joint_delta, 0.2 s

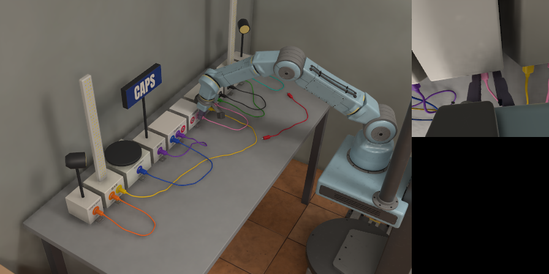R joints -23 54 -13 72 -2 48 -4, 720 176 49, 25 1 -97, 1 -100 -1, 20. Torso joints 465. Base. Camera -159 1543 1286, 41 -65 -64, -84 -54 1

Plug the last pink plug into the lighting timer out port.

R500499499501500501501507 B500500500
